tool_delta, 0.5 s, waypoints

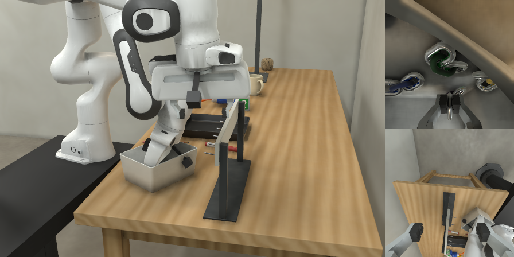R 19 294 886, 8 99 9, -99 6 15, 80. L -131 604 1267, -39 92 -9, -18 -17 -97, 7. Camera 639, 0 35 94, 100 1 0

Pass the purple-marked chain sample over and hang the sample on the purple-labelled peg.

R504565525523439516468 L462528393497514509493
